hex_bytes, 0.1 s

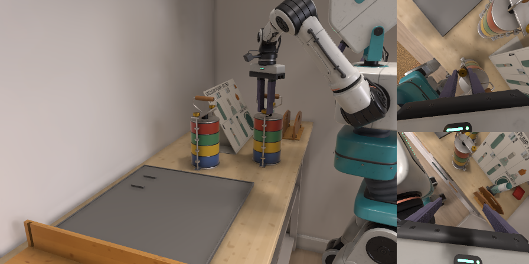R 593 178 1367, -39 92 1, -32 -15 94, 128. L 243 286 1185, 0 100 0, -60 0 80, 33. Base. Camera 1376, -1 30 95, 100 2 0

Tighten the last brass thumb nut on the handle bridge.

800800800800800800000800800800800800800FFF800800800
